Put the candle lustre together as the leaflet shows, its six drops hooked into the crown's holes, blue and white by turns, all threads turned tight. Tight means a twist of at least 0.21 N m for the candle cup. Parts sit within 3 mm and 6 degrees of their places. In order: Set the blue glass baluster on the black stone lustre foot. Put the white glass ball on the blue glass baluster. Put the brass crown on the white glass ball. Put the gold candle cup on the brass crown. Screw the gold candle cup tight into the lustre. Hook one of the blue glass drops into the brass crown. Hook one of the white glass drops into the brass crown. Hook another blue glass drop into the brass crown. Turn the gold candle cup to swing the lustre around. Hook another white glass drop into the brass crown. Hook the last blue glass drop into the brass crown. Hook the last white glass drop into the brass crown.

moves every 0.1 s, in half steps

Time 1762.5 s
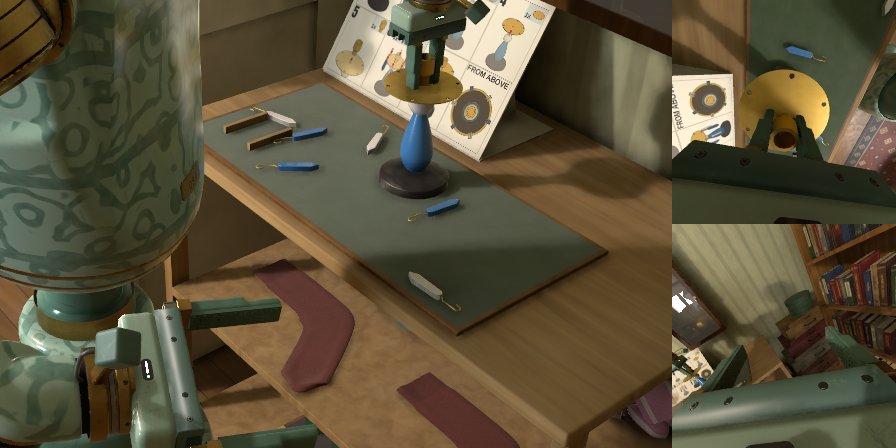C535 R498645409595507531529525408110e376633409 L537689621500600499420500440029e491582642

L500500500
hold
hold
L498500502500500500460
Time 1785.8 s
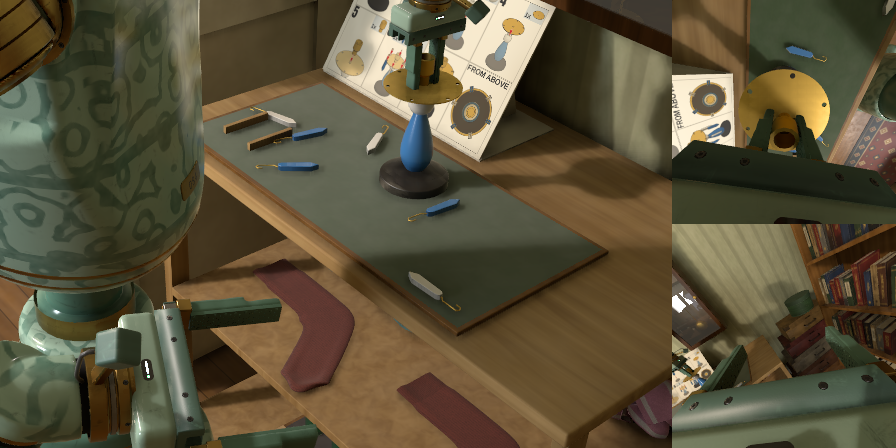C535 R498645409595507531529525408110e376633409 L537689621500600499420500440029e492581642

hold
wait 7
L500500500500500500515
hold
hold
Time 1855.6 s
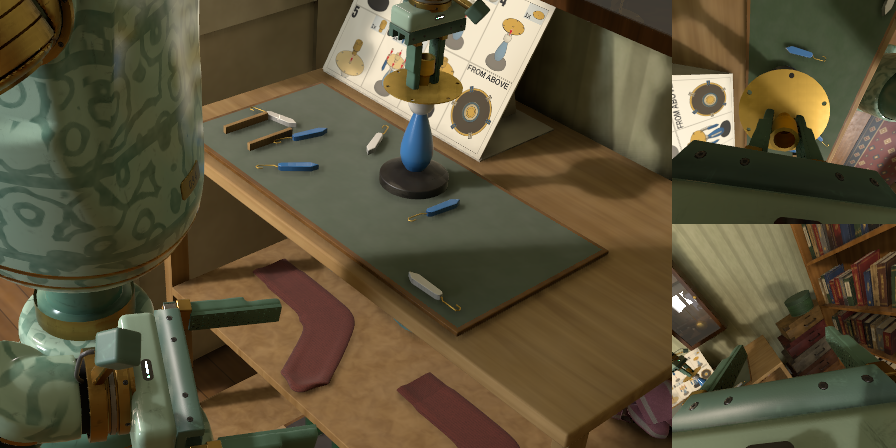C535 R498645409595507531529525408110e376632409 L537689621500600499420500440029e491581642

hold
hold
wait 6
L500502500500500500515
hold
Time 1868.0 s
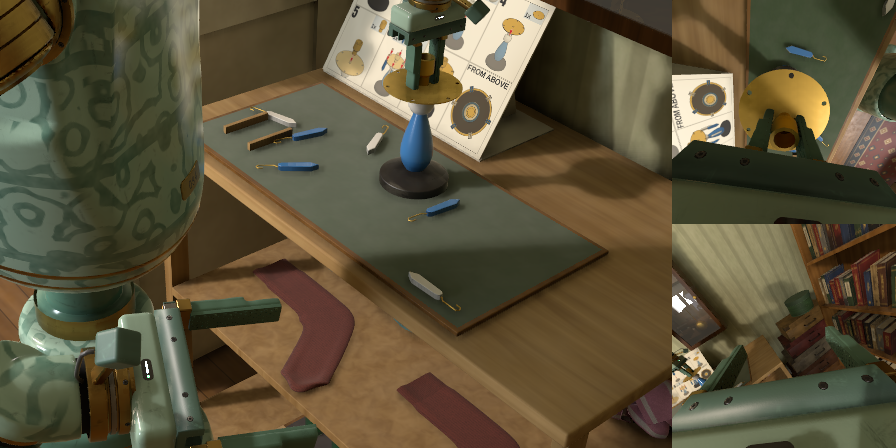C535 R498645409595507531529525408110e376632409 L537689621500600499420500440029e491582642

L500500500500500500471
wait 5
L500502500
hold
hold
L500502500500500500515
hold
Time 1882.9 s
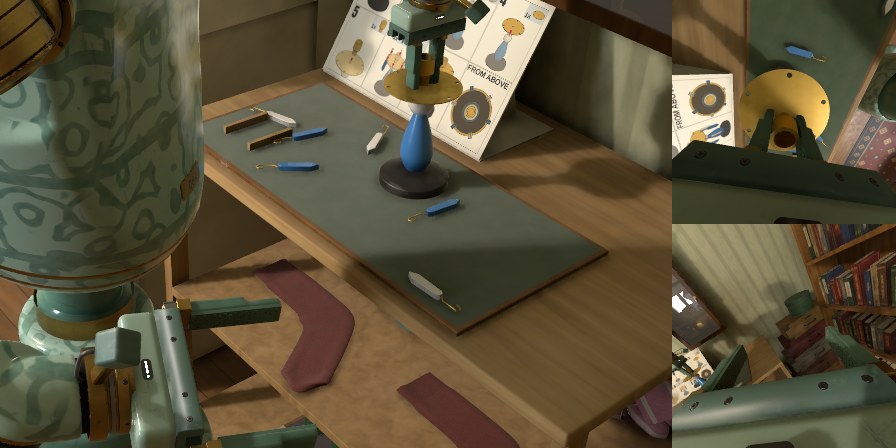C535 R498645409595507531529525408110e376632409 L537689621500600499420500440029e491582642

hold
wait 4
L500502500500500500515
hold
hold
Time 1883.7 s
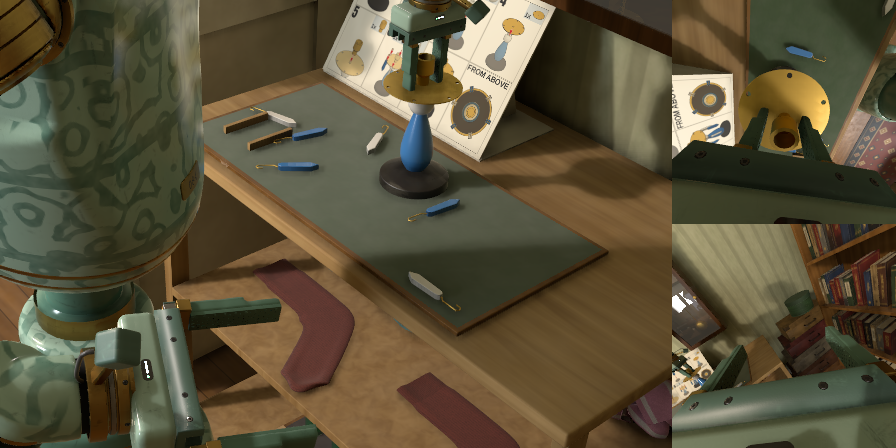C535 R498645409595507531529525408110e376632409 L537689621500600499420500440044e491582642

hold
L500500500500500500460
L500500500500500500460
L500500500500500500460
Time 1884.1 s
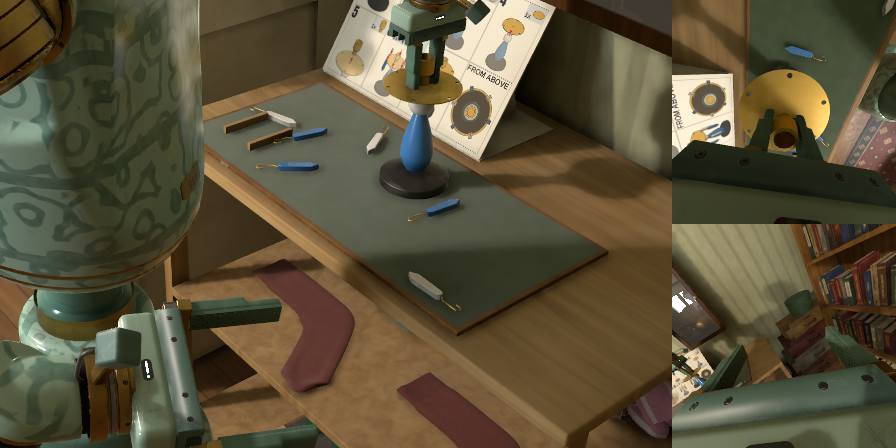C535 R498645409595507531529525408110e376633409 L537689621500600499420500440029e491582642

L500500500500500500490
L500500502500500500490
L500500502500500500490
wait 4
L500502500
hold
hold
L500502502500500500515
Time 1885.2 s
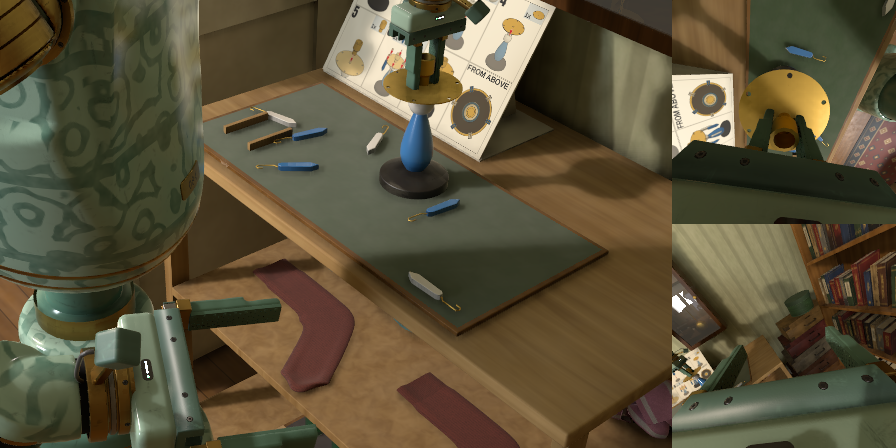C535 R498645409595507531529525408110e376632409 L537689621500600499420500440034e491582642

hold
L498502500
hold
hold
hold
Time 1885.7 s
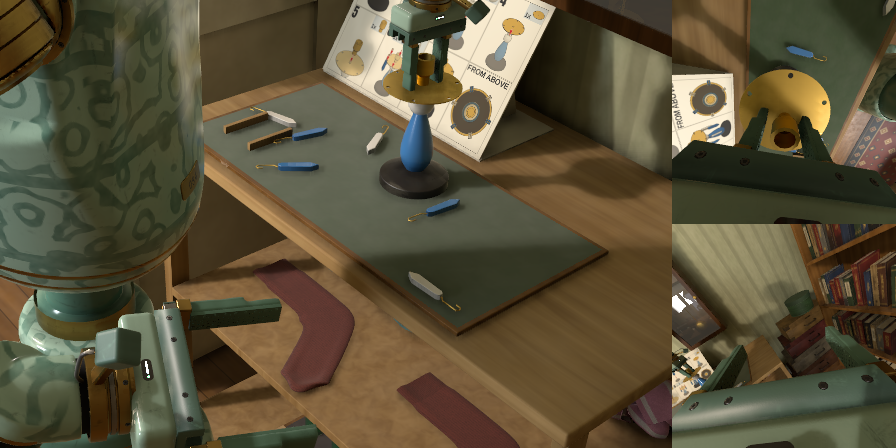C535 R498645409595507531529525408110e376632409 L537689621500600499420500440044e491582642

L500500500498500500460
L500500500498500500460
L500500500500500500460
L500502500500500500490
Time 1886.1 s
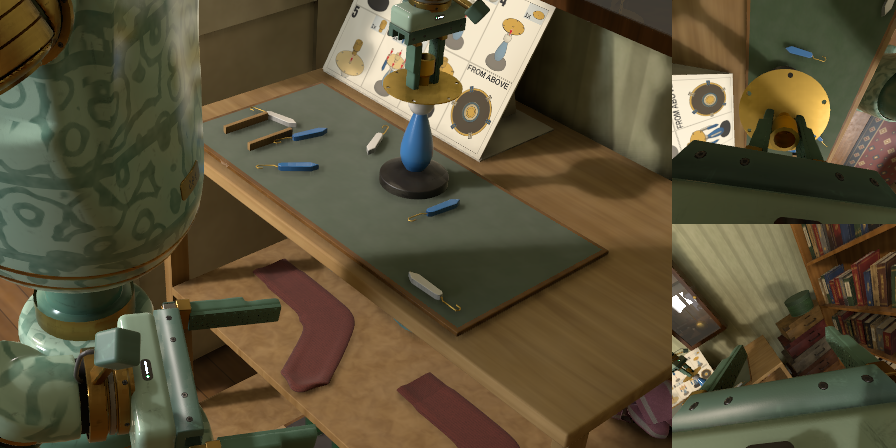C535 R498645409595507531529525408110e376632409 L537689621500600499420499440029e491582642

L500502500500500500490
L500502500500500500490
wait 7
L500502500500500500515
hold
hold
hold
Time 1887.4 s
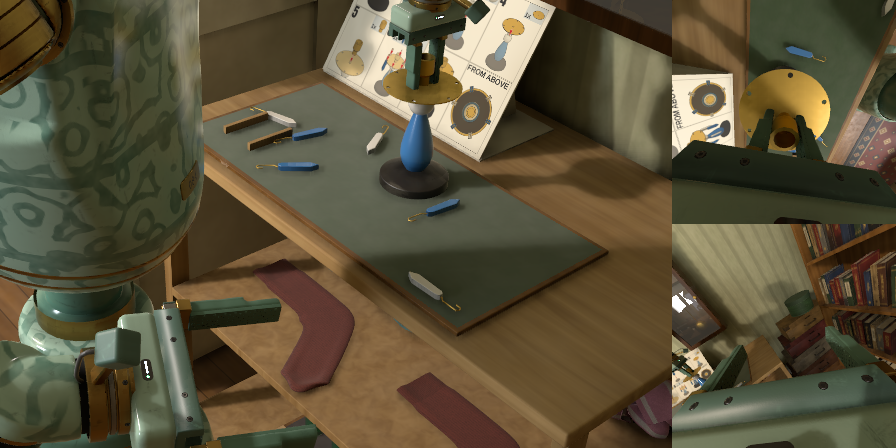C535 R498645409595507531529525408110e376632409 L537689621500600499420499440034e491582642

hold
hold
L500500500500500500460
L500500500500500500460
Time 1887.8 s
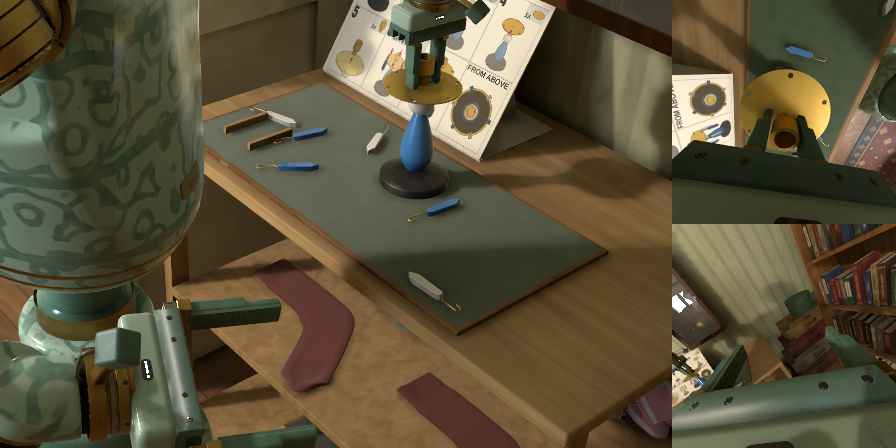C535 R498645409595507531529525408110e376632409 L537689621500600499420500440029e491582642

L498500500500500500468
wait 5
L500502500
hold
hold
hold
L500502500500500500515
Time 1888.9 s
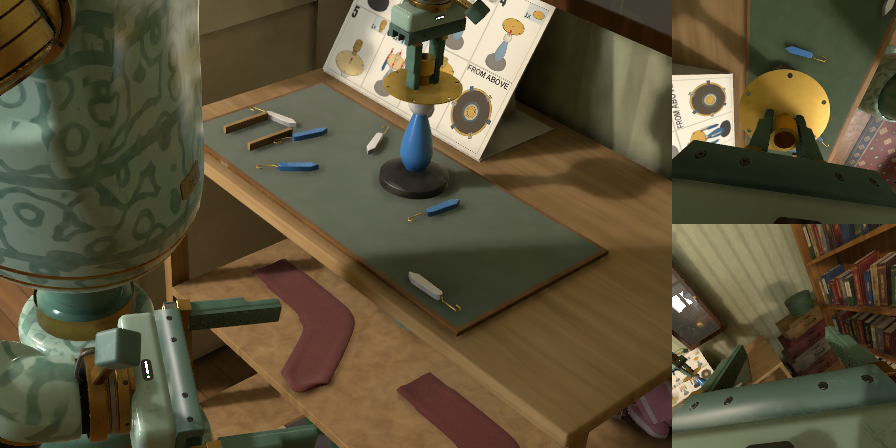C535 R498645409595507531529525408110e376632409 L537689621500600499420500440029e491582642

hold
hold
hold
L500500502500500500460
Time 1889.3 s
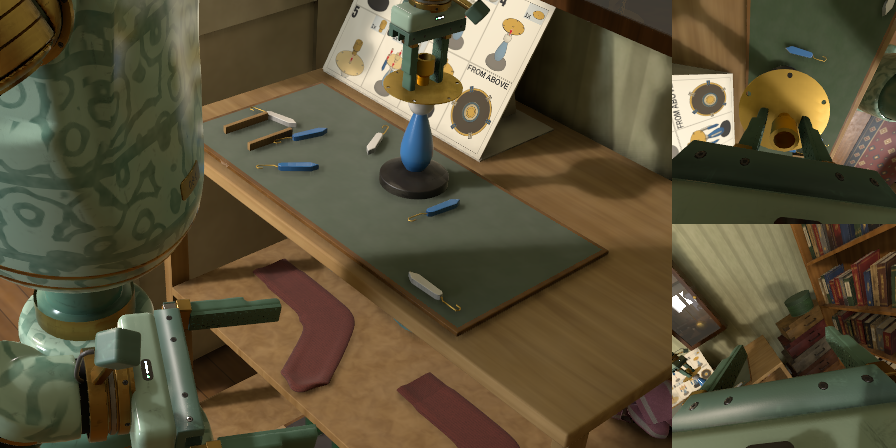C535 R498645409595507531529525408110e376632409 L537689621500600499420500440044e491582642

L500500502500500500460
L500502500500500500471
hold
hold
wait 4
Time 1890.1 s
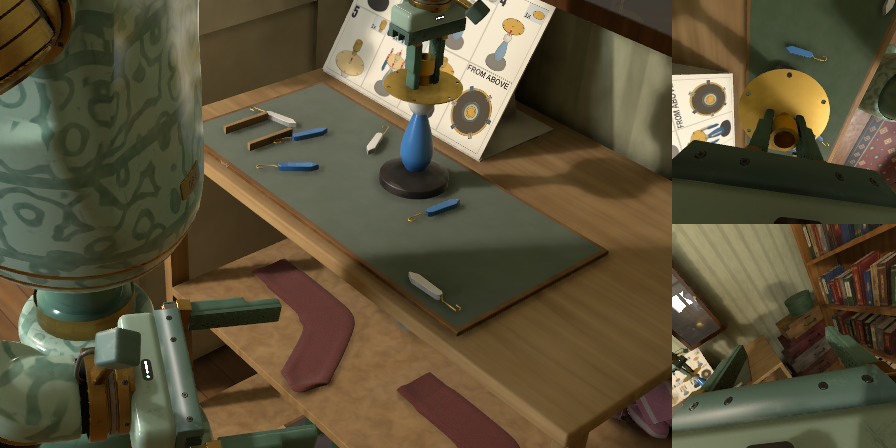C535 R498645409595507531529525408110e376632409 L537689621500600499420500440029e491582642

L500502500498500500515
hold
hold
hold
L500500500500500498460
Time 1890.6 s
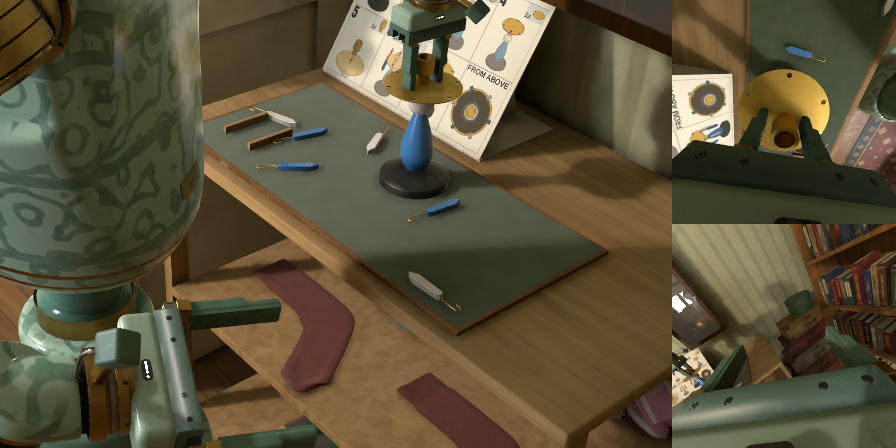C535 R498645409595507531529525408110e376632409 L537689621500600499420499440044e491582642

L500500500500500500460
L498502500500500500468
hold
hold
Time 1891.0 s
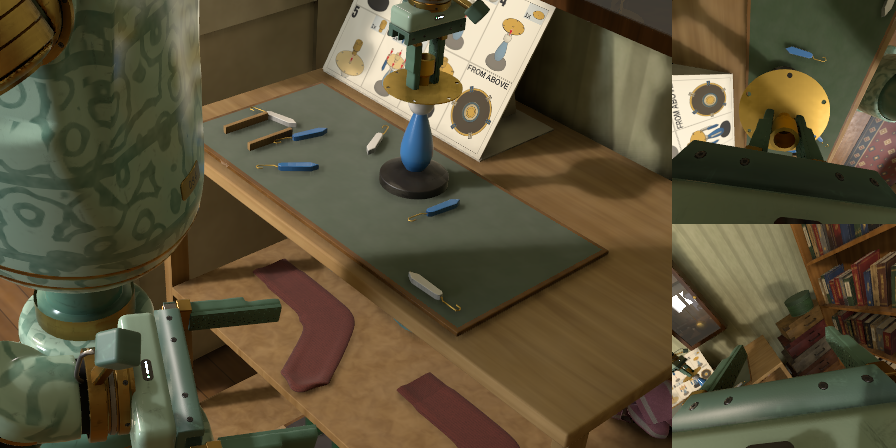C535 R498645409595507531529525408110e376632409 L537689621500600499420500440029e491582643

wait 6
L500502500500500500515
hold
hold
hold
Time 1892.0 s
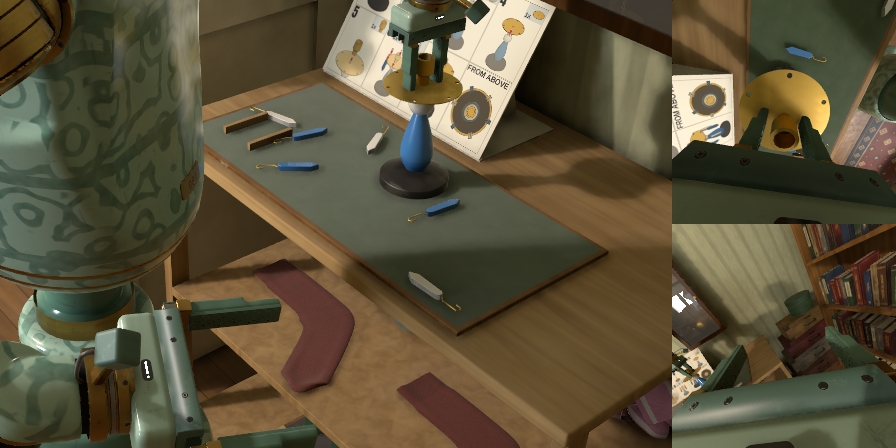C535 R498645409595507531529525408110e376632409 L537689621500600499420500440044e491582642

L498500502500500500460
L498500502500500500460
L500502500500500500461
hold
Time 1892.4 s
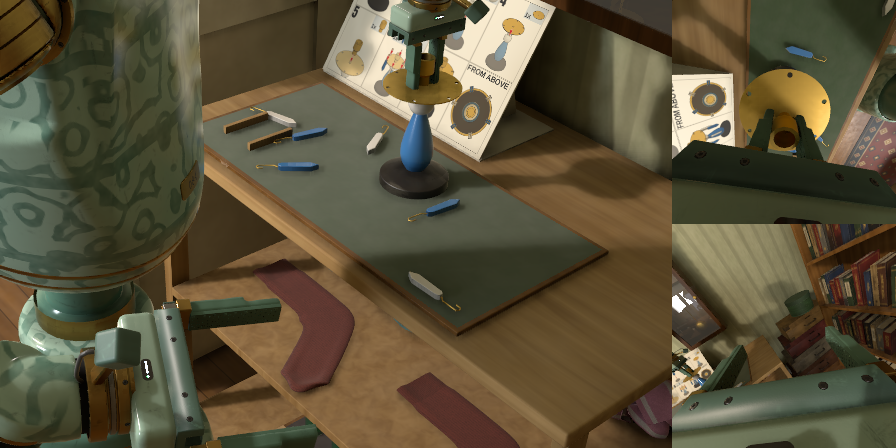C535 R498645409595507531529525408110e376632409 L537689621500600499420500440029e491582643

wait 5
L500502500
hold
hold
L500502500500500500515
hold
hold
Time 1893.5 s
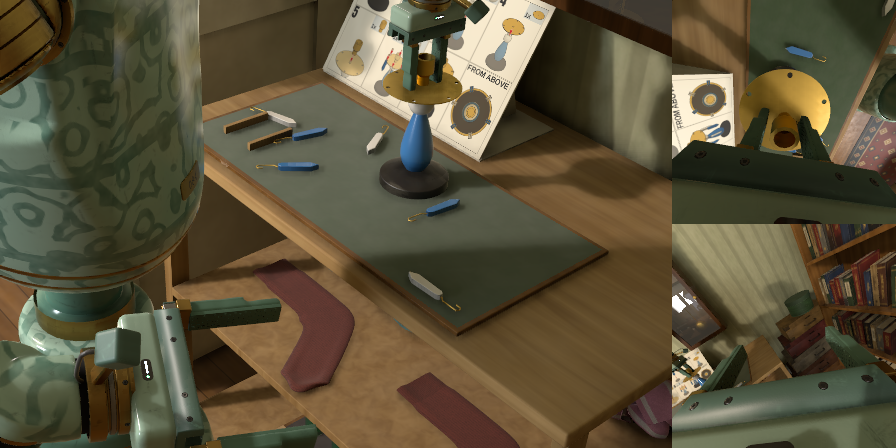C535 R498645409595507531529525408110e376632409 L537689621500600499420500440044e491582643

hold
L500500500500500500460
L500500500500500500460
L500500500500500500471
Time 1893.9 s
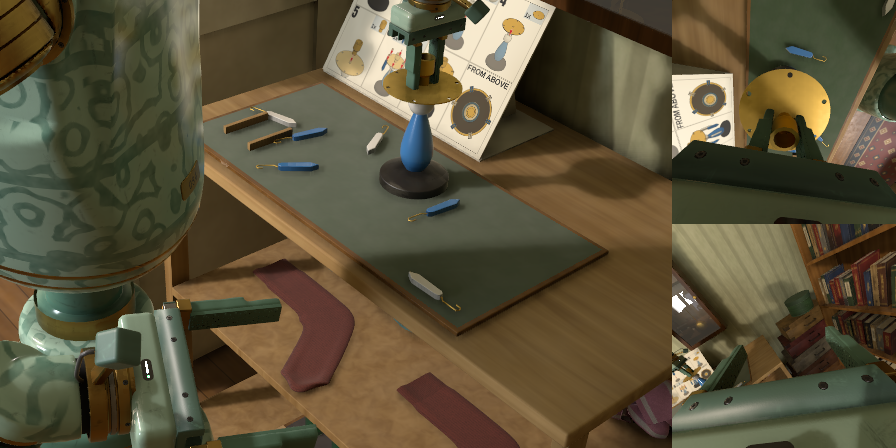C535 R498645409595507531529525408110e376632409 L537689621500600499420500440029e491582642

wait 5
L500502500
hold
hold
L500502500500500500515
hold
hold
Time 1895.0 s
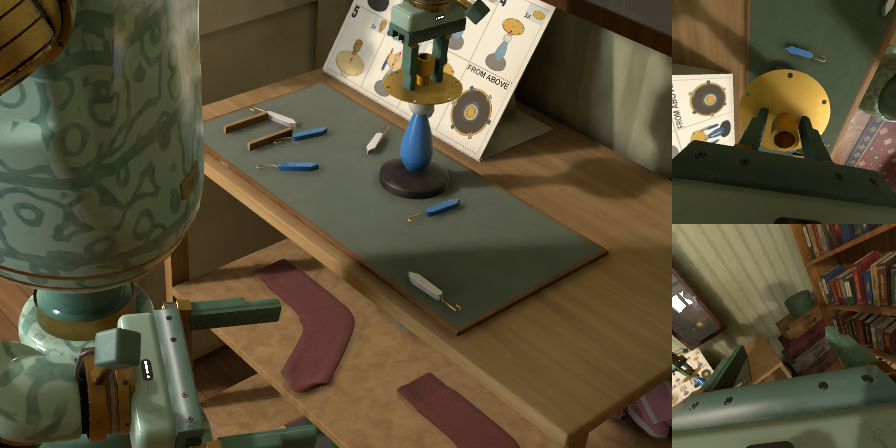C535 R498645409595507531529525408110e376632409 L537689621500600499420500440044e491582642

hold
L500500500500500500460
L500500500500500500460
L500500500500500500468
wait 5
L500502500
hold
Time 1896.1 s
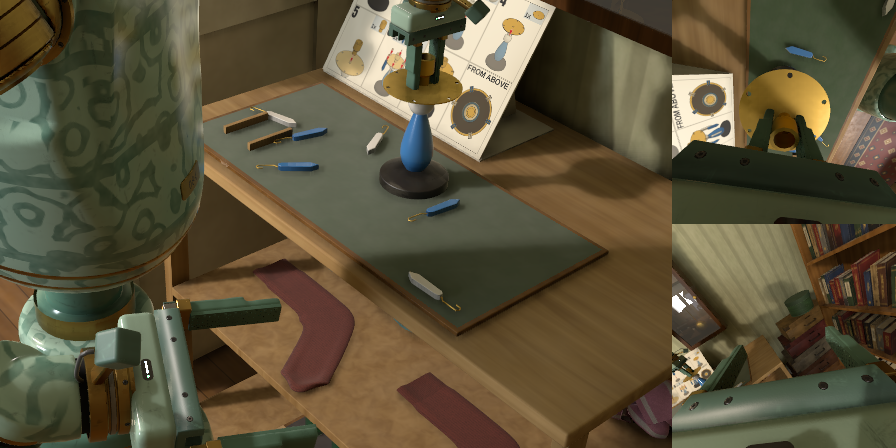C535 R498645409595507531529525408110e376632409 L537689621500600499420500440029e491582642

hold
L500502500500500500515
hold
hold
hold
